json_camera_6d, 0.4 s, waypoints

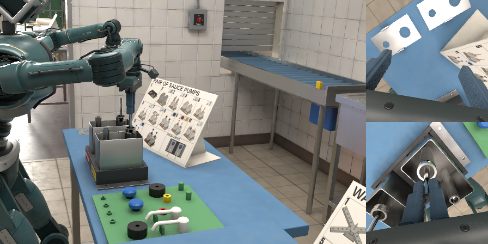R -177 -41 1469, -5 96 28, -18 27 -95, 9. L -295 -209 1927, 2 92 38, 90 14 -40, 97. Base. Camera 623, 4 -96 -28
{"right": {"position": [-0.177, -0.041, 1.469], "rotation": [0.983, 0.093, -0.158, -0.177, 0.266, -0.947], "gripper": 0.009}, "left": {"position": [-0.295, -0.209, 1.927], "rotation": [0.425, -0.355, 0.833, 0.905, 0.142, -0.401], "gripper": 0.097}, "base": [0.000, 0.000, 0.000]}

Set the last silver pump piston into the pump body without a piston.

{"right": {"position": [-0.177, -0.038, 1.470], "rotation": [0.981, 0.096, -0.166, -0.186, 0.265, -0.946], "gripper": 0.024}, "left": {"position": [-0.293, -0.174, 1.978], "rotation": [-0.127, -0.370, 0.920, 0.991, -0.010, 0.133], "gripper": 0.110}, "base": [0.000, 0.000, 0.000]}
